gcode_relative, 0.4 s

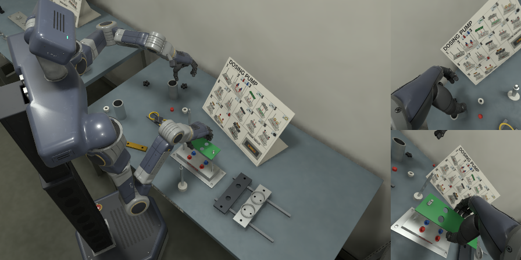R 425 -159 1046, 13 -3 -99, 92 37 11, 53, tips 15 11 124, 21 80 125, 4 80 125, -12 79 122, -28 75 109. L 518 137 1114, -1 0 -100, -100 2 1, 62, tips 15 -8 125, 24 -85 125, 7 -85 125, -10 -41 66, -22 -39 59. Base. Camera 65 -837 2123, 28 54 -79, 89 -46 0

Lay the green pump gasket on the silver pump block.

T1 G91 G1 X2.2 Y-0.5 Z-6.1 A0.5 B4.8 C0.0 S38.7
T2 G91 G1 X0.0 Y0.0 Z0.0 A0.0 B0.0 C0.0 S61.4
